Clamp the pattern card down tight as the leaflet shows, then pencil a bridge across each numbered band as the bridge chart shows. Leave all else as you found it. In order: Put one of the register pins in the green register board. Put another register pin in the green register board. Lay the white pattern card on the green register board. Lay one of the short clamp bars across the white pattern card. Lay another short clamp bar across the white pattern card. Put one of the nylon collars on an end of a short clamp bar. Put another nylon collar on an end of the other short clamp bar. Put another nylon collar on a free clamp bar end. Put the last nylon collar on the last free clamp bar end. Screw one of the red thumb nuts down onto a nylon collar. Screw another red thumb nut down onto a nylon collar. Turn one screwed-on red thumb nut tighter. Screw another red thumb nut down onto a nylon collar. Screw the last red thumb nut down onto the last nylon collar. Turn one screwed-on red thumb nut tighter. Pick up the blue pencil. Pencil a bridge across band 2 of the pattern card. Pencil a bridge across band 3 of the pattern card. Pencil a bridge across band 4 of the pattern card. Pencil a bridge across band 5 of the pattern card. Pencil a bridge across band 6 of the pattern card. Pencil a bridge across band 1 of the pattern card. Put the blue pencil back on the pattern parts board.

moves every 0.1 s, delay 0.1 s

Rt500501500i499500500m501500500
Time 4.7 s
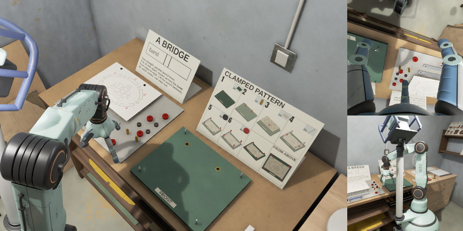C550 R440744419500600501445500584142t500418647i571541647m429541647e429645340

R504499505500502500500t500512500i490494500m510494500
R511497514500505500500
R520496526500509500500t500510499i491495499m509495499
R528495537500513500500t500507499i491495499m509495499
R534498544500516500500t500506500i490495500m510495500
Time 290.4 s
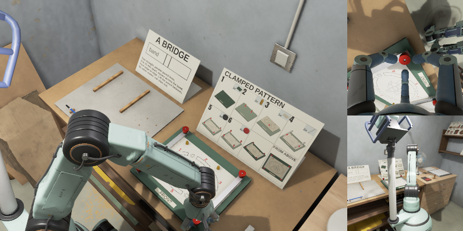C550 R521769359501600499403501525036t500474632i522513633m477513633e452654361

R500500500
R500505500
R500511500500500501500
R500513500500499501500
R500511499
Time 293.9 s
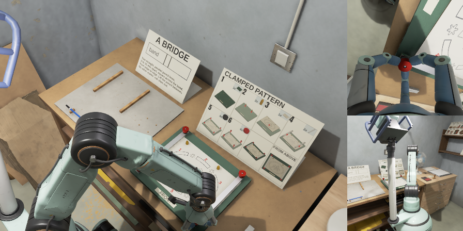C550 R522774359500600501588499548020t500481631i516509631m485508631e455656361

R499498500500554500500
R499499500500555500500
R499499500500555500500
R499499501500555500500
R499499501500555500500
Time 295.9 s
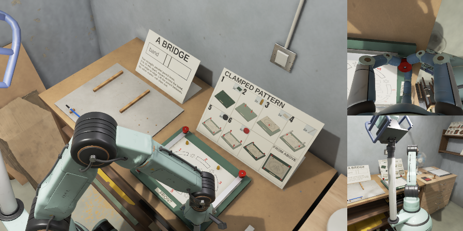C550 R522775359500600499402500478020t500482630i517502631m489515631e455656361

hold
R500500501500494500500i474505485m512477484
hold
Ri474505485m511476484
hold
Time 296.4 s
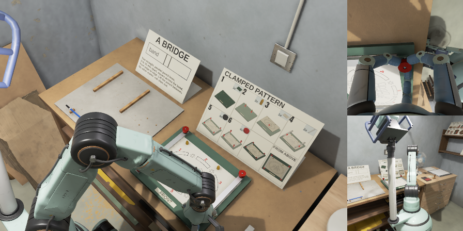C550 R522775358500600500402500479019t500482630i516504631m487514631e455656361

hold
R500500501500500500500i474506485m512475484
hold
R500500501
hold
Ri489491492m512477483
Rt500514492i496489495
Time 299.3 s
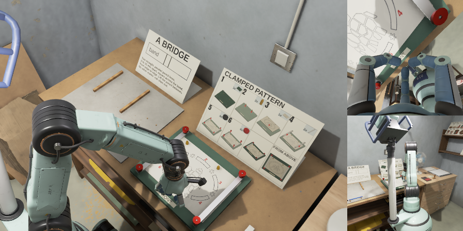C550 R497763383502600499453500412020t500481631i515509631m485509631e430646363

R452497548501461501500i502501501
R451498549501461501500
R452499549501462501500
R452499549501462502500
R451500550500461502500
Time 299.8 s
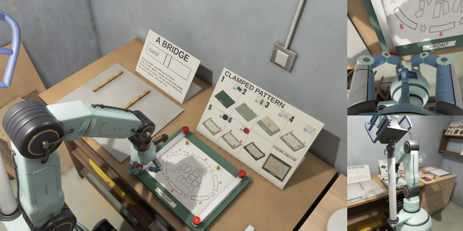C550 R471761409503600500523499403027t500479633i519511632m482511633e423645360

R451501549500461501500
R452501549501461501500
R451501550501461502500
R451503550501461502500
R451504551501460501500
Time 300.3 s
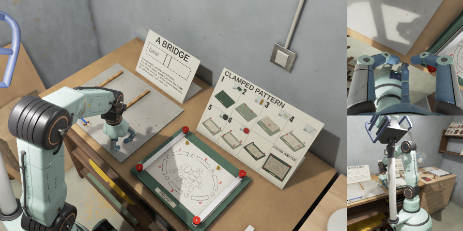C550 R445762436502600500582498443027t500479633i519511632m482511633e426647371

R451504550501461501500
R451504550500461502500
R451505550500461502500
R451505550501461501500
R452506549501461501500
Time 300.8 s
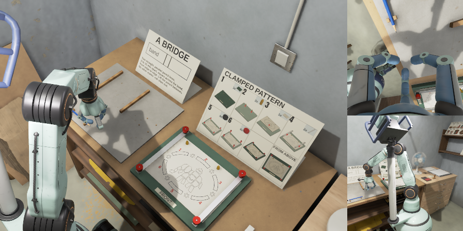C550 R419763462501600501599498513027t500479633i519511632m482511633e422655391

R458512544500461501500
R466520535500464501500
R480524521501473501500
R492523509501481501500
R498514502501490501500
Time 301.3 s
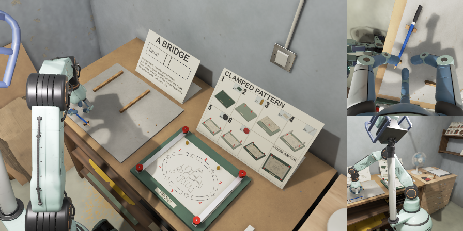C550 R401772480501600501573499568027t500479633i519511632m482511633e415665407

hold
hold
R500500500500500500500
R500502500
R498508499
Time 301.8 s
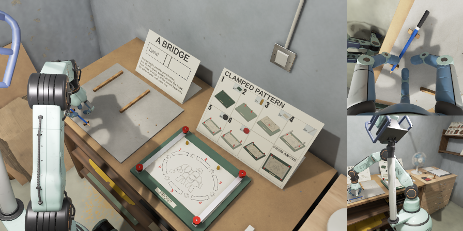C550 R401774480500600501569499572027t500479633i519511632m482511633e415666408

R497514497
R497515497
R499513499
R500508500
hold
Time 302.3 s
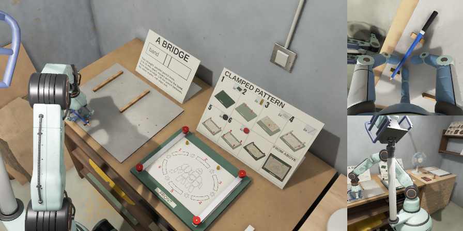C550 R400781480500600501569499572027t500479633i519511632m482511633e415668410

R500500500501499500500
Rt500506500i496498500m504497500
R500500500500500500500
Rt500505500i496498500m505497500
Rt500504500i496497500m505497500
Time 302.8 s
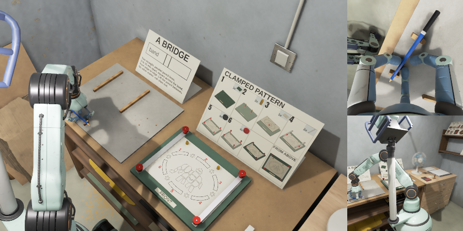C550 R400781480500600502569499573018t500484633i516509632m485509633e415667410

Rt500499500i496497500m505497500
R500500500i496497500m505497500
Ri496498500m505497499
Ri496498500m505497500
Ri495498500m500500499
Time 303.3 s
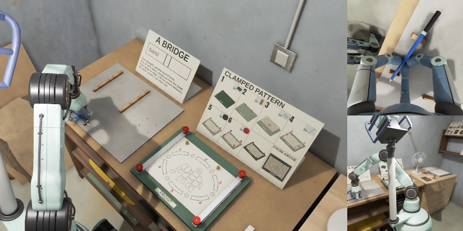C550 R400781480500600502569499573010t500483633i510506633m492505633e415667410

Ri495498500
Ri495497500
Rt500505498i496497497m506497497
Rt500511493i490493489m514492490
Rt500516489i483490481m520489482
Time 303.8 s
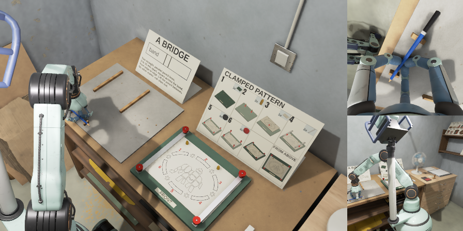C550 R400781480500600502569499573004t500484633i505503633m493504632e415667410

Rt500516489i482490481m520489482
Rm520489482
hold
Ri481490482
hold
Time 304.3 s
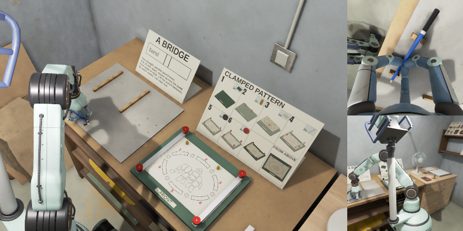C550 R400781480500600502569499573001t500486632i505502631m495503631e415667410

R500498500
R500488500
R500476500
R504462498501500501500
R511454496502501502500
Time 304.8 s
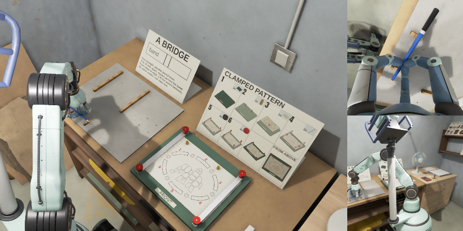C550 R401771479500600502569499573001t500486632i505502631m495503631e415663405

R530460490505503504500
R548472483508505506500
R559482479509506507500
R561488478510506507500
R561490478511506507500
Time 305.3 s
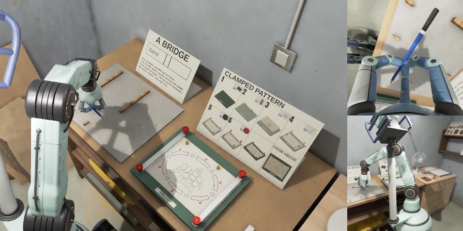C550 R426757471489598518575496566001t500486632i505502631m495503631e426652385

R561491478510506508500
R561492478510506508500i480490481
R561495479511506507500
R561497478511506507500
R562498478510506507500
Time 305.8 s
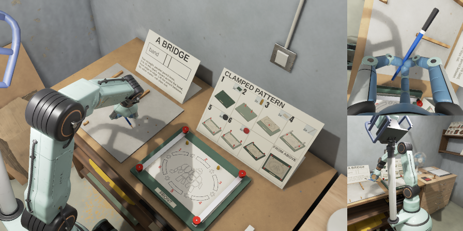C550 R459753459478589539583496556001t500486632i505502631m495503631e432650374

R562500478510506507500
R563502479511506507500
R562503478511506507500
R560504479510506507500
R553509481509505506500
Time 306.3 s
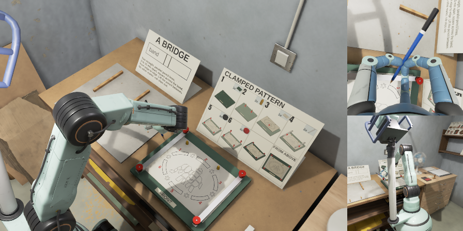C550 R492753448471576558589498546001t500486632i505502631m495503631e448656375

R543516485508504505500
R526521491505503503500
R510522496t500515490i480491480
R501514500
hold
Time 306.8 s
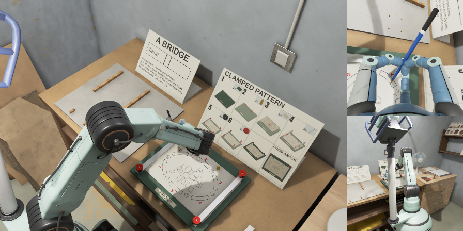C550 R505762443470570565591500543001t500486632i505502631m495503631e460664376

hold
hold
R496504502
R493508505
R494509507
R496507507
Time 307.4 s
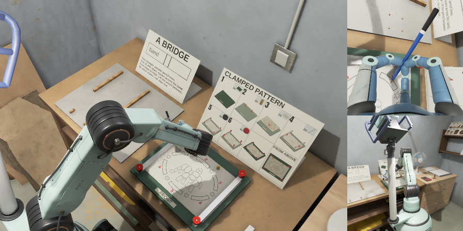C550 R503764445470570565591499542001t500486632i505502631m495503631e461665378

R497507506
R497506505
R498504503
R500501500
R500500492
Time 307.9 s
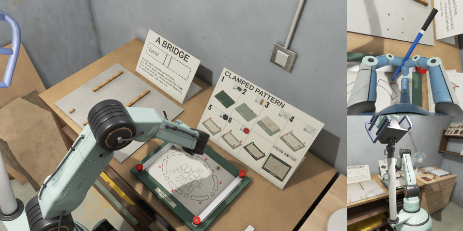C550 R501767447470570565591499542001t500486632i505502631m495503631e462666379

R500499485
R501497486
R503495491
R506496498
R507499501i479491479
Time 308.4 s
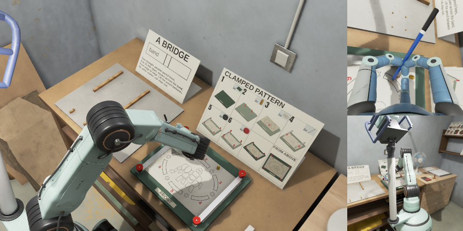C550 R502765442470570565591499542001t500486632i505502631m495503631e461664377

R504503503
R500505504
R499504503
R499502503
R500500509
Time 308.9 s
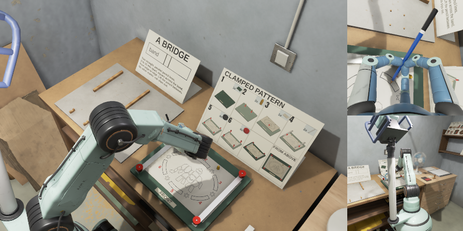C550 R503767444470570565591499542001t500486632i505502631m495503631e462666378

R500500514
R501497509
R503494499
R506491490
R510491485
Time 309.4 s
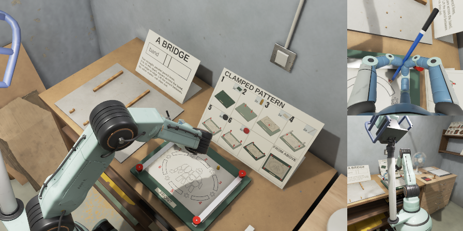C550 R504765446470570565591499542001t500486632i505502631m495503631e462666378

R520494481t500514491i479491478
R530499479
R534501478
R533501479i481490482
R526501483
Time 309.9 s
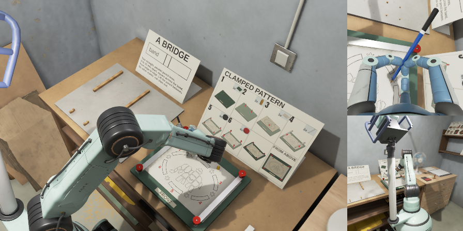C550 R518763435470570565591499542001t500486633i505502631m495503631e470670374

R517501489
R509500495t500515490
hold
hold
hold
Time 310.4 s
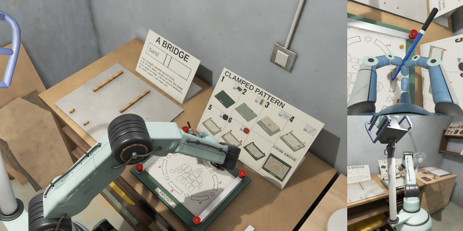C550 R524763431470570565591499542001t500486633i505502631m495503631e473672373

R498504504500501500500
R496507507
R496509507
R497508506
R498505504
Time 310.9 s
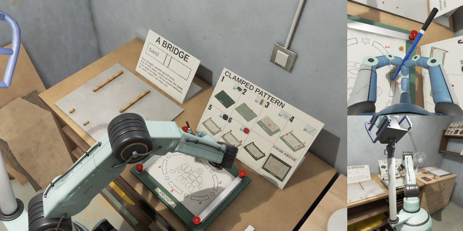C550 R523766434471570565591499542001t500486633i505502631m495503631e473673374

R500502503
R506500506
R511499510
R509497506
R506494498
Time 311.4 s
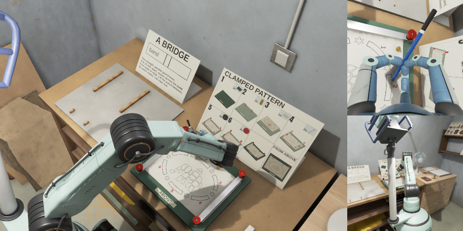C550 R526767437471570565591500542001t500486633i505502631m495503631e475676376

R504495492
R504498492
R502503498
R499507504
hold
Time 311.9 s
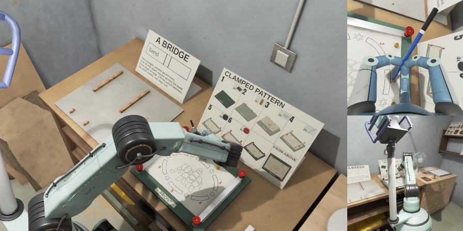C550 R527766435471570565591499542001t500486633i505502631m495503631e475676375

R498502500
R494500494
R489500489
R493496489
R500493491
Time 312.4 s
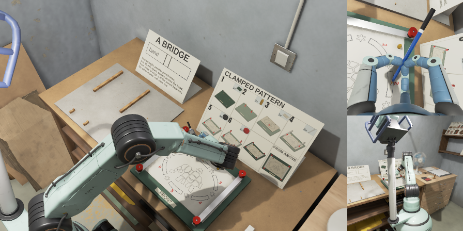C550 R524767433471570565591499542001t500486633i506502631m495503631e473673374

R506492490
R509491487
R512494478
R515498470
R516501467
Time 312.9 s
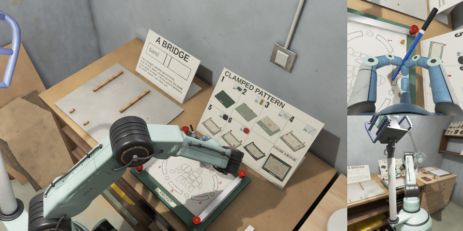C550 R528763424471570565591499542001t500486633i506502631m495503631e475673369

R515501469
R512501475
R509501483
R504501491
hold
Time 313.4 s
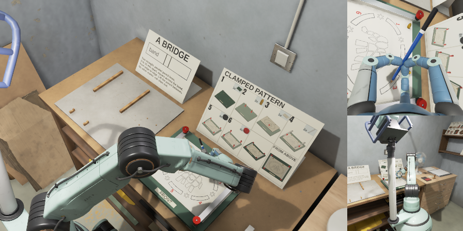C550 R535764411471570565591499542001t500486633i506502631m495503631e479676364

hold
hold
R498503504500499500500
R497507508
R496508509
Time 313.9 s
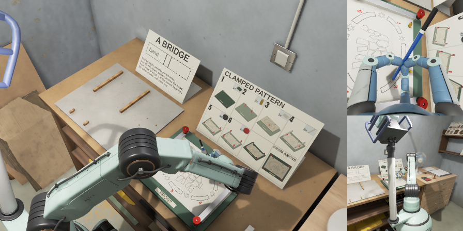C550 R534765412470570565591499542001t500486633i506502631m495503631e479676365

R497508506
R498505503
R501502501
R509500500
R515500500
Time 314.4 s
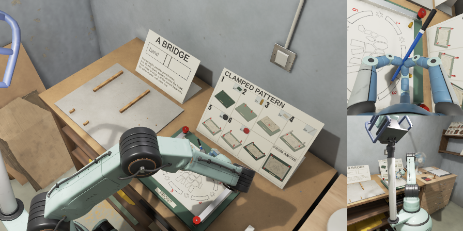C550 R535767414470570565591499542001t500486633i506502631m495503631e480678366

R513497498
R506494495
R501495492
R499498492
R498503497
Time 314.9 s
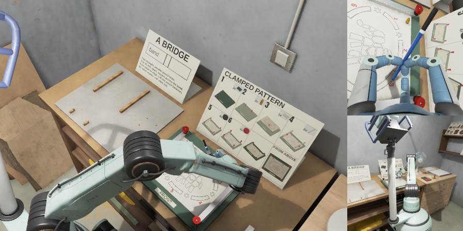C550 R538765411470570565591499542001t500486633i506502631m495503631e481679364

R497506503
R498505504
R498502502
R491501500
R485500499
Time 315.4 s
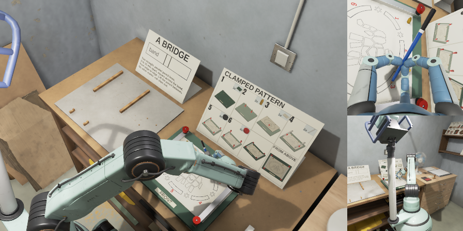C550 R536767412470570565591500542001t500486633i506502631m495503631e481678365

R490496497
R498492494
R501491488t500515489
R497491482
R484494475
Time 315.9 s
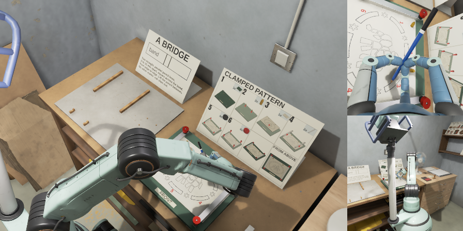C550 R533764407470570565591499542001t500486633i506502631m495503631e478674363

R473499471
R473500474
R481500482
R490501490
hold
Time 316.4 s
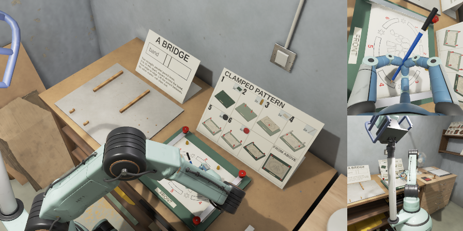C550 R522764396471570565591499542001t500486633i506502631m495503631e472667359

R500500500
hold
R500500501
R499504504
R497507507
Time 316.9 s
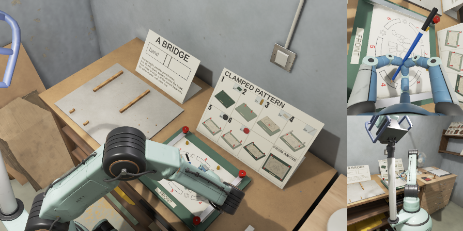C550 R522764396470570565591499542001t500486633i506502631m495503631e472668359

R497509507
R497508506
R498505503
R499502500
R500500492
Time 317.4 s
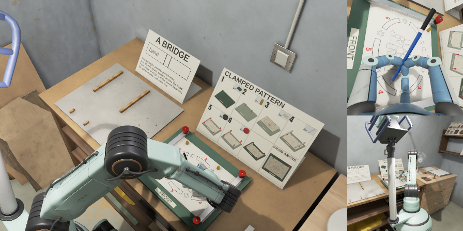C550 R520767399470570565591499542001t500486633i506502631m495503631e472668360

R501499484
R502496485
R501494492
R497495497
R494499501
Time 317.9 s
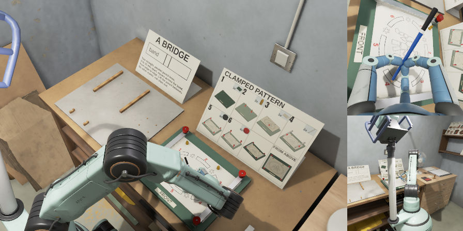C550 R521766393470570565591499542001t500486633i506502631m495503631e472668358

R494504504
R496506505
R498505504
R500502503
R500500508
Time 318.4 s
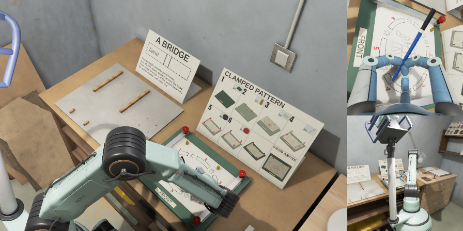C550 R519767395470570565591499542001t500486633i506502631m495503631e472667359

R500499514
R501496509
R502493499
R500491492
R496491493
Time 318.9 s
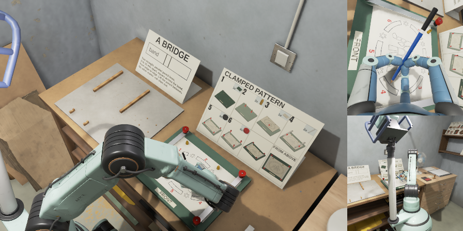C550 R519765397470570565591499542001t500486633i506502631m495503631e470666360

R483494502
R471498512
R466500516
R468501516
R475501513
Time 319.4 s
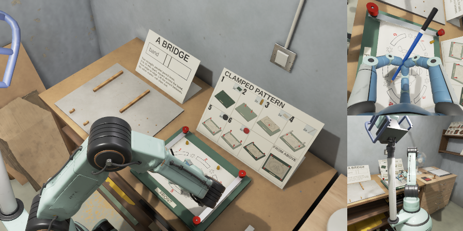C550 R505764402470570565591499542001t500486633i506502631m495503631e461660362

R483500508
R491500504500499501500
hold
hold
hold
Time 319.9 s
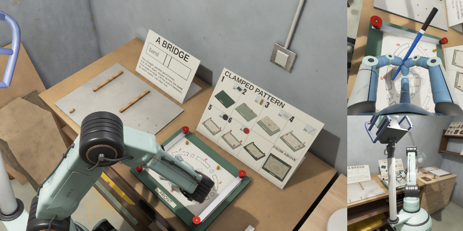C550 R500764405469570564590500543001t500486633i506502631m495503631e459658363

R499503503
R497507507500501500500
R497509508
R497508506
R498505503500500499500
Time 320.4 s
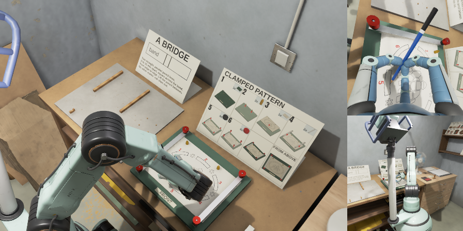C550 R499767408470570565591500542001t500486633i506502631m495503631e460659364

R498502500
R494500494
R490499489
R493496489
R499493493
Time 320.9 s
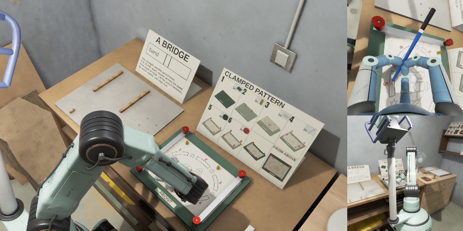C550 R496767404471570565591499542001t500486633i506502631m495503631e457658363

R499495500
R497499505
R496504507
R497507506
R499505504
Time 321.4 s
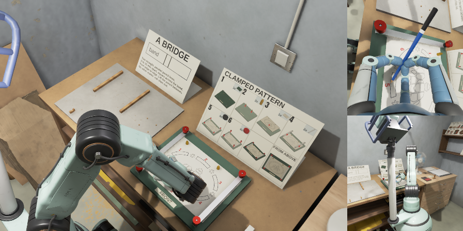C550 R495767406470570565591499542001t500486633i506502631m495503631e457658364

R501502502
R506500506
R511499510
R509497506
R505493499
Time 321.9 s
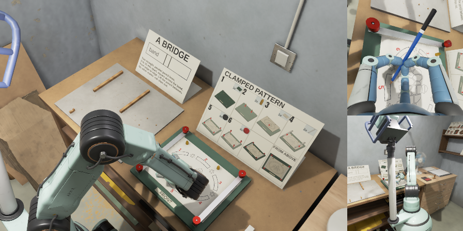C550 R498767409470570564591499542001t500486633i506502631m495503631e459659365

R501490495
R498490498
R492495513
R486499528
R483501533
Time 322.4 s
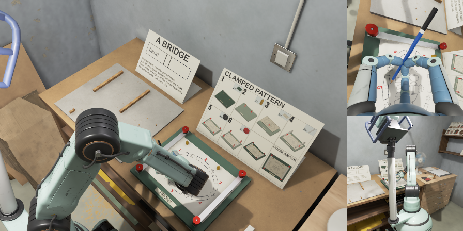C550 R495763414470570565591499542001t500486633i506502631m495503631e455657366

R484501531
R488500525
R492500518
R496500508
hold
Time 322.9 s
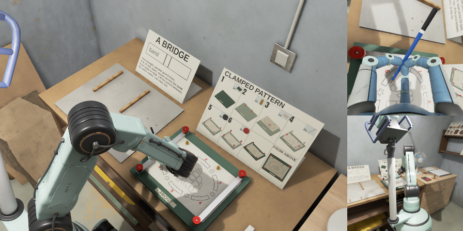C550 R489764425470570564591499542001t500486633i506502631m495503631e452656369

R500500500
hold
R500501501
R499503504500500501500
R497506507
R497508508
